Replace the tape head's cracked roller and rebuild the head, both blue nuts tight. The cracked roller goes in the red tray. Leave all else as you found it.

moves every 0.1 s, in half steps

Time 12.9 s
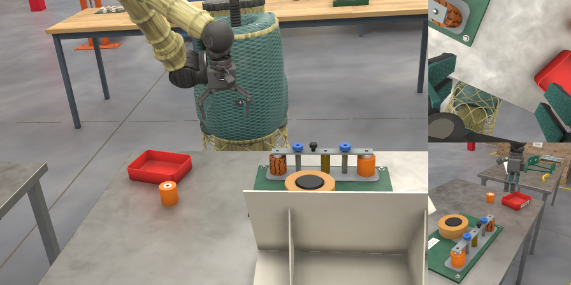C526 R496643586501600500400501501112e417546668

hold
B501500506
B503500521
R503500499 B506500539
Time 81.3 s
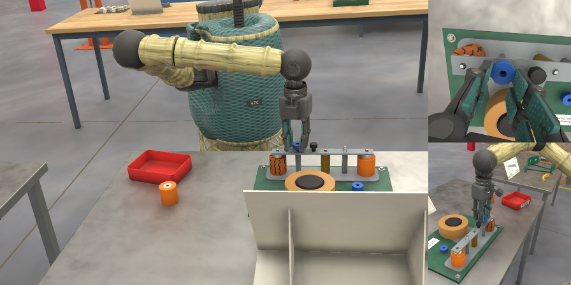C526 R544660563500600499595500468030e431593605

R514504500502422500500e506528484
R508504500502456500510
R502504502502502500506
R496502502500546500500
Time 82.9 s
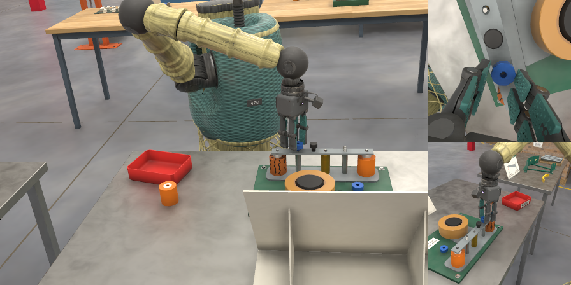C526 R543661570500600500423500436036e438571618

R512498508500612500500e544448536
R514498504498614500500e550448538
R514500502498618500500e556448542
R512498500498602500500e552456538
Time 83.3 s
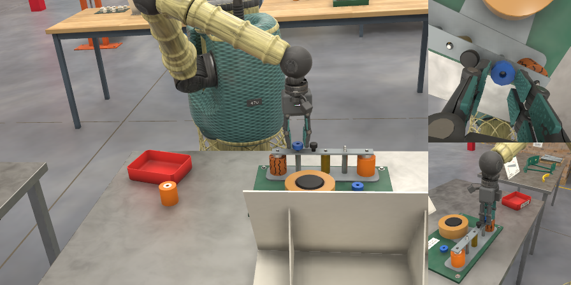C526 R546661571500600500401500516036e448559626

R508498500500562500500
R502500500500516500487
R496500500500470500500
R492500502500432500500e462530472
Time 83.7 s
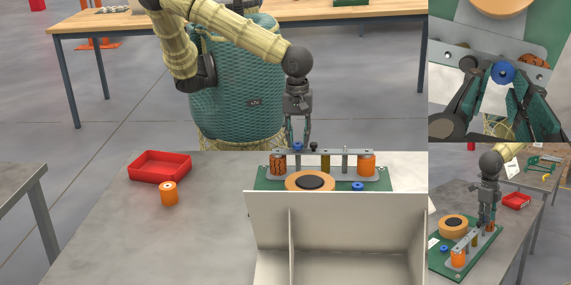C526 R546661571500600500401500517031e451557628

R488500500502402500500e446546460
R486500498502386500500e444554458
R488500496502384500490e448556460
R490500492502388500500e456556462
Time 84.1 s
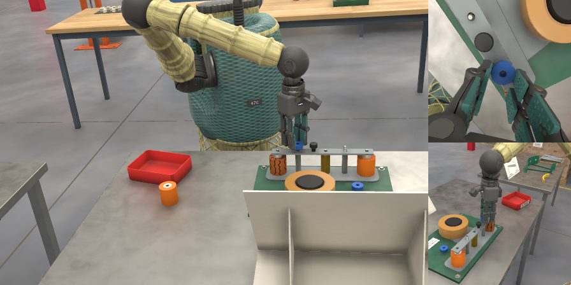C526 R543660570500600500421500439031e440567620

R492500490502388500500e464554464
R494502490502390500500e470552466
R498502488502392500500e476552468
R500502488502392500500e480552468
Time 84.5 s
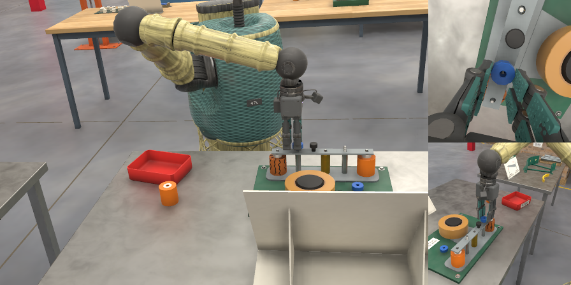C526 R542660567500600499490499401031e433578613

R504502488502390500500e486550470
R506502488502392500500e492548472
R508502488502392500500e496546474
R512502490502392500500e500542476
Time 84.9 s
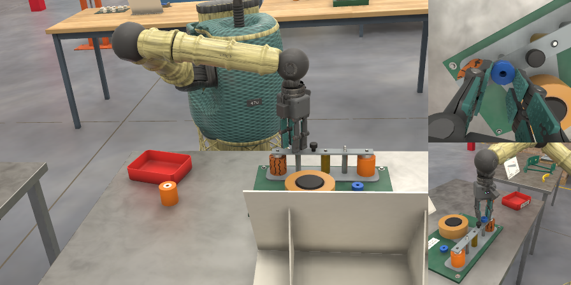C526 R542660564500600500565500424031e431588607

R512502492502392500500e502542476
R514500494502390500500e504538478
R514498496502404500500e506532482
R510496500500438500500
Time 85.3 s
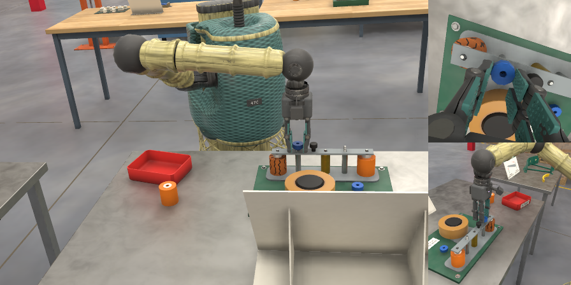C526 R545660563499600500599501487031e432596603

R506494502500468500500
R504496502
hold
R502500500500500498500
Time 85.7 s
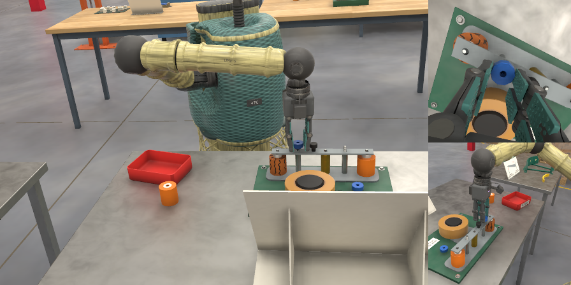C526 R545659563499600500600501495031e432597602

hold
hold
R502488500
R498476500500506500500
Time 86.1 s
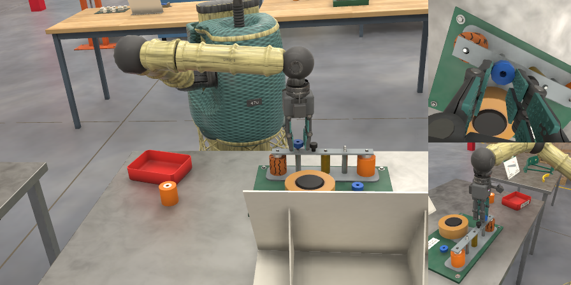C526 R545658563500600500600500495031e432597603

R480474492500522500500
R458484482498544500500e470490514
R440498472498568500500e458492516
R434514471500588500500e456490518
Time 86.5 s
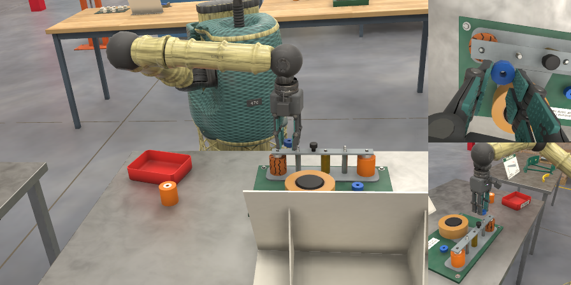C526 R535656559500600500590500457031e426594606

R434526471500598500500e458490520
R438536473498598500500e462494518
R444546476498600500500e468496514
R452554480500598500500e478498510
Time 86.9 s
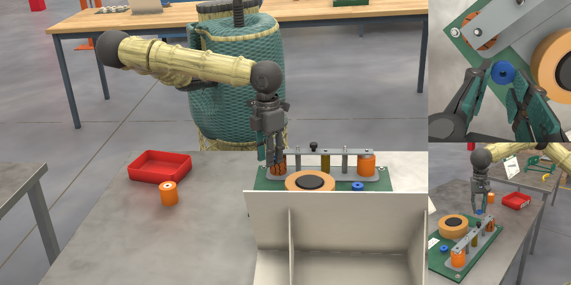C526 R522665553500600500538500407031e418593609

R464562484500592502500e486500506
R476566490500578502500e496504500
R488560494498552500500e500508496
R496546498498524500500e500510494
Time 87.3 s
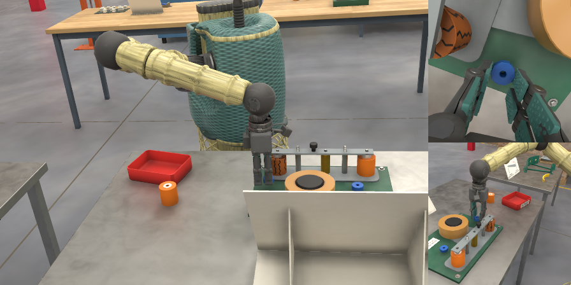C526 R518678551500600500490500401031e416594609

R500528502500508500500
R500516502500502500500
R500506500
R500504500
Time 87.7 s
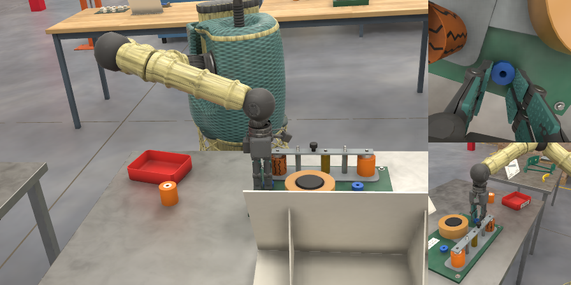C526 R518681551500600500488500401031e416595609

hold
hold
R500500500
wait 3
R502500500500500500510
R502500500500500500509
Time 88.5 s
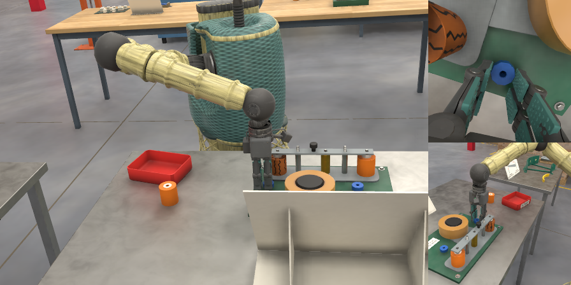C526 R518681551500600500488500401037e416595609

hold
hold
R500494500
R500484500
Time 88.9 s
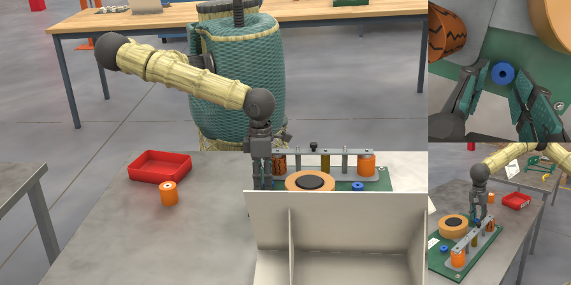C526 R518680551500600500488500401040e417595609

R504466502500506500500
R512438504500518500500
R524420510500538500500e520458516
R544418516500564500500e538448518
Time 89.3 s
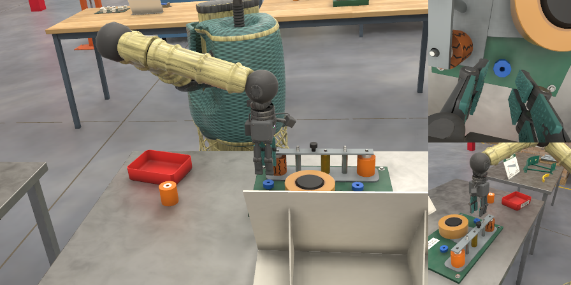C526 R521666552500600500467500405040e419588612

R560428522500582500497e558438518
R574436525500590502500e572432521
R580446529498594500500e580434523
R584456529498596500500e584438525
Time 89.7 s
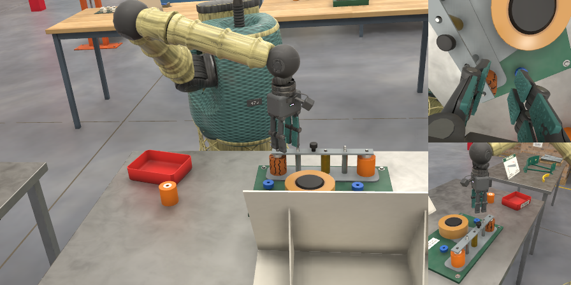C526 R537654558500600500415500447037e433574616

R584460531500594500500e586440527
R584464531500592500500e588444531
R574470527498582500500e580452531
R550482518498560500500e556468526
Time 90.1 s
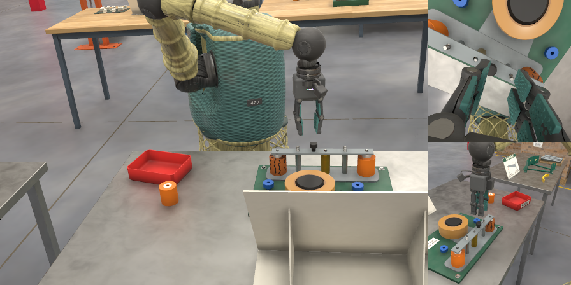C526 R554647564499600500400499508037e452562623

R530490510500538498500e532482516
R512496504500518498500
hold
hold
